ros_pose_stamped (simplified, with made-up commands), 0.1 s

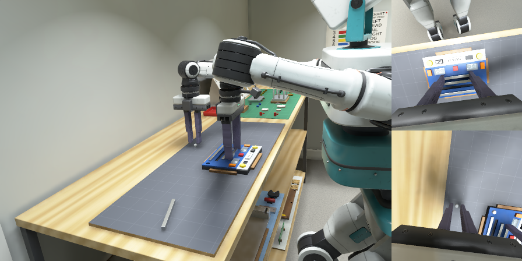R 571 -122 39, 0 0 -100, -99 16 0, 22. L 410 -14 43, 0 0 -100, 16 99 0, 77. Base. Camera 258 874 408, 28 -91 -31, -96 -27 -8
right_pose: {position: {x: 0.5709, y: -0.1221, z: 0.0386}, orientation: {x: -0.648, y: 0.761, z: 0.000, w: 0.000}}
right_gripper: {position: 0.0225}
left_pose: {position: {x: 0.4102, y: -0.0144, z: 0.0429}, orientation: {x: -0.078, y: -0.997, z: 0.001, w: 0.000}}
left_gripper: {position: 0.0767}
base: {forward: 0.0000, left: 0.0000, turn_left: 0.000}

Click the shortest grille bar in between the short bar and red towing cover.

right_pose: {position: {x: 0.5709, y: -0.1222, z: 0.0322}, orientation: {x: -0.648, y: 0.761, z: 0.001, w: 0.000}}
left_pose: {position: {x: 0.4101, y: -0.0144, z: 0.0312}, orientation: {x: -0.079, y: -0.997, z: 0.001, w: 0.000}}
left_gripper: {position: 0.0672}
base: {forward: -0.0002, left: -0.0001, turn_left: 0.000}
